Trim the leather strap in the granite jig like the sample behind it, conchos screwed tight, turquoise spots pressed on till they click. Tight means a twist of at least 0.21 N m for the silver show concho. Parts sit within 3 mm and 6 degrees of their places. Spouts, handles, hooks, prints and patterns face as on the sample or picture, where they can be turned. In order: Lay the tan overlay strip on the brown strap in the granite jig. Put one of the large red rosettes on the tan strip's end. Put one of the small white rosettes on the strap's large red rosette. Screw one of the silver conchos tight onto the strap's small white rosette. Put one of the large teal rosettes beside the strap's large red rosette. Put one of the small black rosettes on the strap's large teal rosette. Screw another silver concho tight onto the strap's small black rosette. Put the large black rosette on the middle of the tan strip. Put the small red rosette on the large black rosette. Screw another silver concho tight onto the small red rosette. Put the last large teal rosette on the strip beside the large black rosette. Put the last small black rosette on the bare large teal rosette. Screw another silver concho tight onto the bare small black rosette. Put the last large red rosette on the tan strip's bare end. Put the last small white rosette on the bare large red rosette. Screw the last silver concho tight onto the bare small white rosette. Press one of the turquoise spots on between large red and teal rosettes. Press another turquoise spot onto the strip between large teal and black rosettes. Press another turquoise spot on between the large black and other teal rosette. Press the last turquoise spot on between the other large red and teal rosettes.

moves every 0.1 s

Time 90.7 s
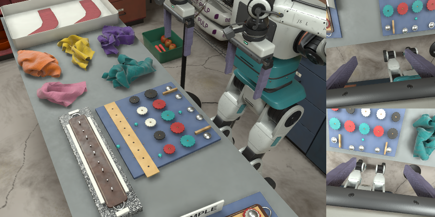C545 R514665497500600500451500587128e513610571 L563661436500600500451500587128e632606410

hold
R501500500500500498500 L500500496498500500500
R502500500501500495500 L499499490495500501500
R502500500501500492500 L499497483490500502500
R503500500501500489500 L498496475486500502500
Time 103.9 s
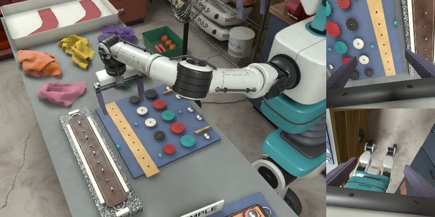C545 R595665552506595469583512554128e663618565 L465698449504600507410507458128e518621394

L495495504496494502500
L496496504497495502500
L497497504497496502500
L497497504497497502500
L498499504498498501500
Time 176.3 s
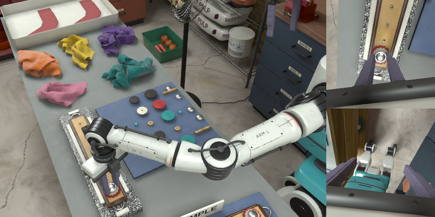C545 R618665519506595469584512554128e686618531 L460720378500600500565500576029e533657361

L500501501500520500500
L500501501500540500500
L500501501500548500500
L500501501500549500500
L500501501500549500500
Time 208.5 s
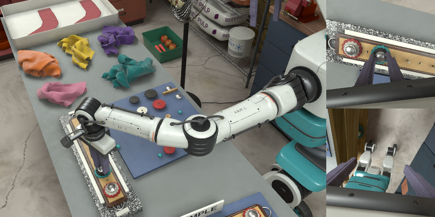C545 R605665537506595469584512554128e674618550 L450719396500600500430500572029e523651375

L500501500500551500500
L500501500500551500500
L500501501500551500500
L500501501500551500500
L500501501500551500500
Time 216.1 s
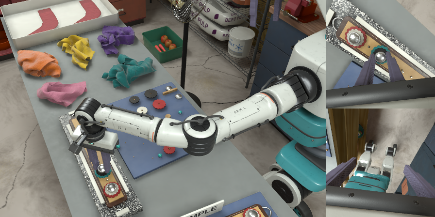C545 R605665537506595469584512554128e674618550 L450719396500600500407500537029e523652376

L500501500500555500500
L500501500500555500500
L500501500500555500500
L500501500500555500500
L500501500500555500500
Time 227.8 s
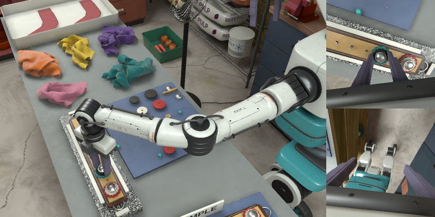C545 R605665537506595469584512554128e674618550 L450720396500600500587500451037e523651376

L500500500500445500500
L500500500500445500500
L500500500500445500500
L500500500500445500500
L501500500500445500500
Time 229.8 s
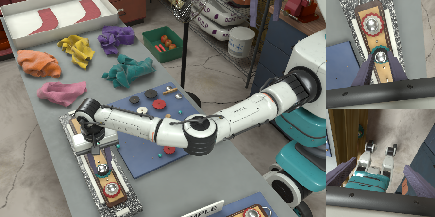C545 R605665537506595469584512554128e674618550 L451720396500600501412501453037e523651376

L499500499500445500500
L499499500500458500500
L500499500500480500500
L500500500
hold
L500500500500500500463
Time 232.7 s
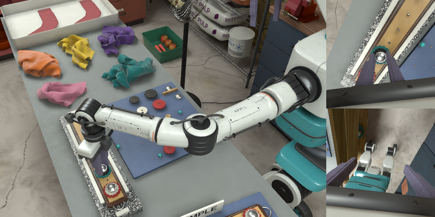C545 R605665537506595469584512554128e674618550 L451720396500600500545500590029e523650375

L500501500500555500500
L500501500500555500500
L500501500500555500500
L500501500500555500500
L500501500500555500500
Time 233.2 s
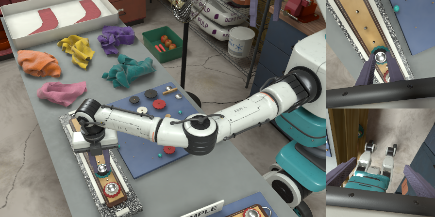C545 R605665537506595469584512553128e674618550 L450720396500600501600500507029e523650375

L500501500499555500500
L500501500499555500500
L500501500500555500500
L500501500500555500500
L500501500500551500500
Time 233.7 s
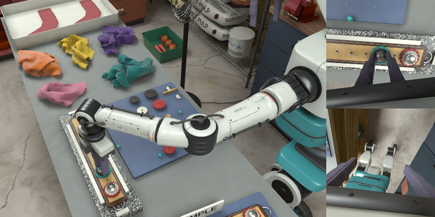C545 R605665537506595469584512554128e674618550 L450720396500600500558500419030e523651375

L500501500500533500500
L500501500500513500500
hold
hold
L500501500500501500510
L500501500500501500508
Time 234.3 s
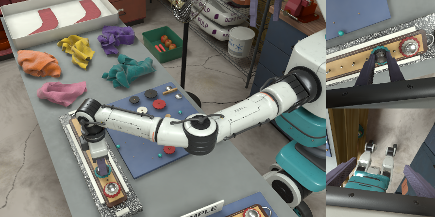C545 R605665537506595469584512554128e674618550 L451720396500600500533500406029e523650375

hold
hold
hold
hold
L499493500
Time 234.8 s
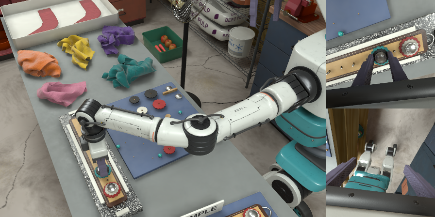C545 R605665537506595469584512554128e674618550 L451720396500600500532500405037e523650375

L500486502500498500528
L504481510500493500500
L507478519500488500500
L512481531500484500500
L515489540500482499500
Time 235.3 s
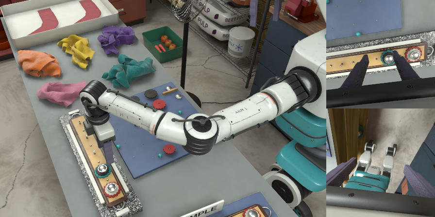C545 R605665537506595469584512554128e674618550 L454710407500600500550500414065e523650375

L517495544500482499500
L517499545500482500500
L517500545500481500500
L517500545501481500500e492518519
L517500546501482500500e493515520
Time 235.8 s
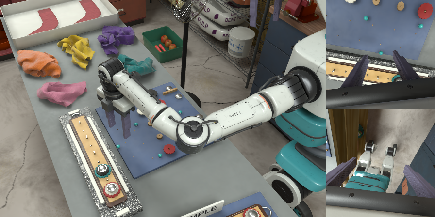C545 R605665537506595469584512554128e674618550 L463709431500600500577500436065e519660383

L518501545500482499500
L517501545500481499500e493515527
L517501545501481500500e493507525
L517500545501482500500e493501525
L517500545501482500500e493500528
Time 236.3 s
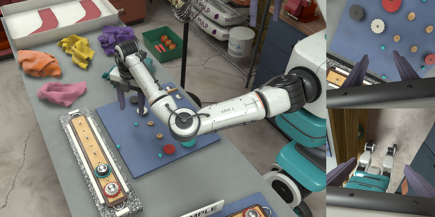C545 R605665537506595469584512554128e674618550 L473709456500600500594500466065e515666397

L517500545500481500500e494499530
L517500545500481500500e495497531
L517501545501482500500e497499530
L517503545501482499500e498498533
L516507544501482499500e500500532
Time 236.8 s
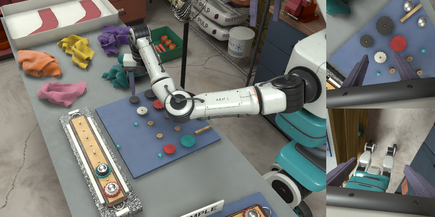C545 R605665537506595469584512554128e674618550 L482710481501600500600499500065e513665414

L516511543501482500500e502503531
L514518537500483500500
L511522529500485500500
L506523517500490500500
L503520509501494500500
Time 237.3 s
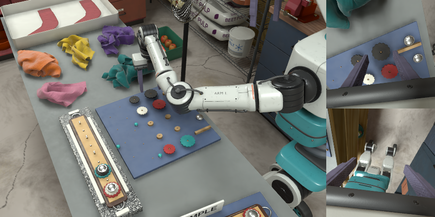C545 R605665537506595469584512554128e674618550 L488720496501600499597500526065e515669428

L501513503
L501508501
L500504500
hold
hold
hold
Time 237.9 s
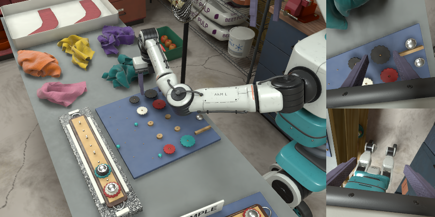C545 R605665537506595469584512554128e674618550 L488723497500600500596499527065e515671428

L500504500
L500509500
L500509500
L500507500
hold
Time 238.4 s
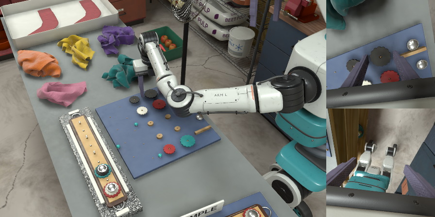C545 R605665537506595469584512553128e674618550 L488727497501600500596499527065e516672428

hold
L500500501500500501489
hold
L500500500
hold
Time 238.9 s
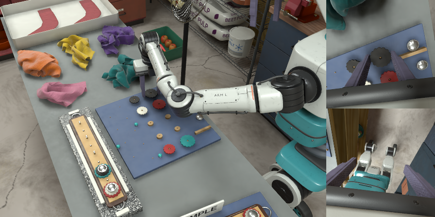C545 R605665537506595469584512553128e674618550 L488727497500600500596500527055e516672428

hold
hold
L500493500
L499485499
L497474496
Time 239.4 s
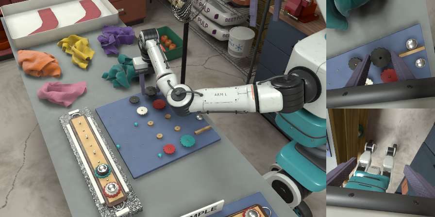C545 R605665537506595469584512554128e674618550 L488723496500600500596500527055e515671428

L494467489
L487467477
L481473466
L476483458
L475493455
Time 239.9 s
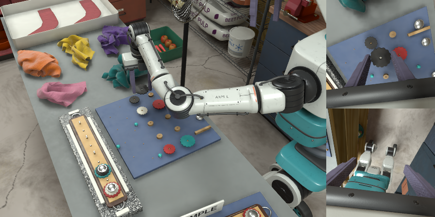C545 R605665537506595469584512554128e674618550 L478709480500600501596500527055e513665419

L474499453
L473500453e500491469
L473500454
L473500453499499500500
L474501454
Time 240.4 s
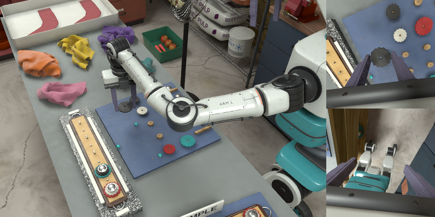C545 R605665537506595469584512554128e674618550 L464709454500600500596500528055e513661403

L474500454
L473500454
L473500453
L473501453
L474503455
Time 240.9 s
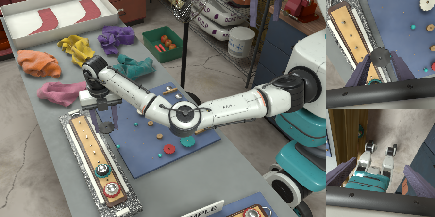C545 R605665537506595469584512553128e674618550 L449709429500600500596500528055e515658395

L476507458
L479510463
L484513474
L490513485
L495510493
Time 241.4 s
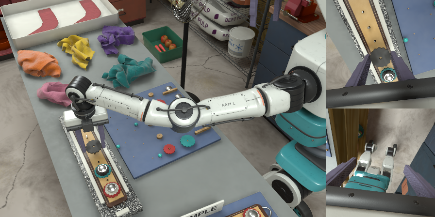C545 R605665537506595469584512553128e674618550 L441715414500600500596500528055e514657398

L498507497
L499504499
L500501500500500500500
L500500501
hold
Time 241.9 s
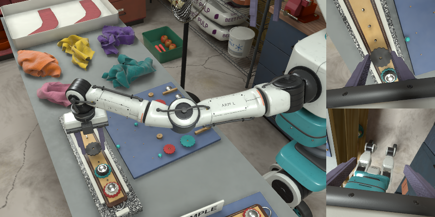C545 R605665537506595469584512553128e674618550 L441717414500600500596500528055e514658398

L500501500500501500500
L500504501500502500500
L500507501500503500500
L500510501
L499511501
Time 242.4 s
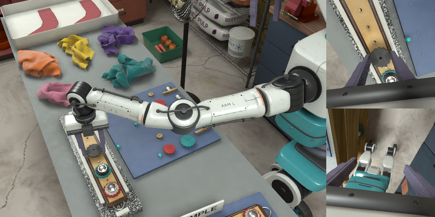C545 R605665537506595469584512554128e674618550 L441720414500600500597500525055e514659398

L499510501
L500508500
hold
L500500500500500500511
hold
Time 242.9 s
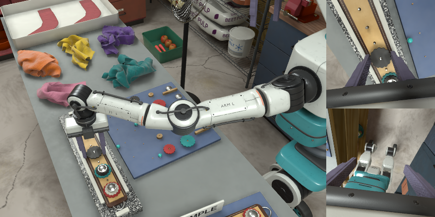C545 R605665537506595469584512554128e674618550 L441723414500600500597500525055e514660399

hold
hold
hold
hold
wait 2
L500494500500501500500
